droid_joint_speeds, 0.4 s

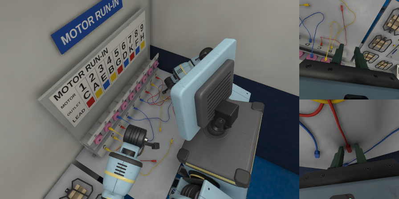R joints -55 124 38 104 75 -76 162, 398 -472 815, -18 -47 -87, 94 -35 0, 30. L joints 136 50 -83 127 -67 101 -93, 362 204 1144, 10 2 -100, -15 99 0, 30. Torso joints 444. Base. Camera 186 370 1910, 28 -49 -83, -87 -49 -1

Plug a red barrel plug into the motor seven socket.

[0.00, 0.00, 0.00, 0.00, 0.00, 0.00, 0.00, 0.99, 0.00, 0.00, 0.00, 0.00, 0.00, 0.00, 0.00, 0.73, 0.000, 0.000, 0.000, 0.000]
